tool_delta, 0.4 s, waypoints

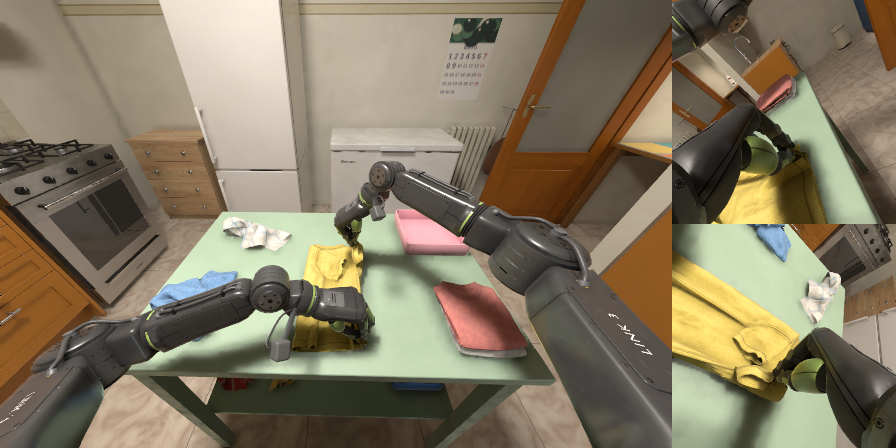R 47 416 491, 18 98 8, -97 16 19, 0, tips 13 45 125, 21 48 125, 2 49 126, -13 47 122, -28 49 109. L 52 472 254, 36 93 2, -93 36 -6, 0, tips 16 -39 125, 22 -52 126, 8 -51 125, -13 -47 121, -28 -49 109. Base. Camera 1308, 0 58 81, 100 0 0

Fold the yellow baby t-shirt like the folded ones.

R509545503506495500500t508542475i497477487m504487492r500500500l500500500 L499509498513500501500t505458475i496526487m497511493r500500500l500500500 B500500500
